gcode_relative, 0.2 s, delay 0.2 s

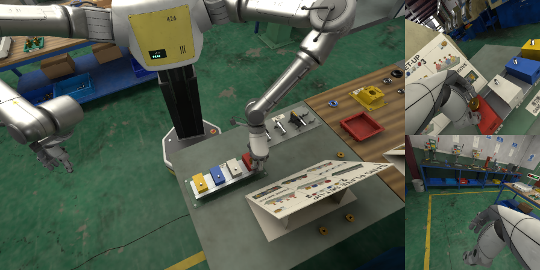R 541 -401 337, 35 -12 -93, -49 -87 -7, 51, tips 13 17 134, 26 84 135, 7 84 136, -11 43 71. L 554 257 103, 0 1 -100, -100 3 0, 35, tips 14 -25 134, 25 -75 135, 7 -77 135, -11 -44 69. Base. Camera 886 43 880, -55 3 -84, 18 98 -9

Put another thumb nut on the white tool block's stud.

T1 G91 G1 X0.0 Y0.0 Z0.0 A0.0 B0.0 C0.0 S50.4
T2 G91 G1 X0.4 Y7.4 Z13.6 A0.6 B-1.5 C-0.3 S34.3
T2 M100 (thumb) -0.2 1.4 -0.1
T2 M100 (middle) 0.1 -1.3 -0.1
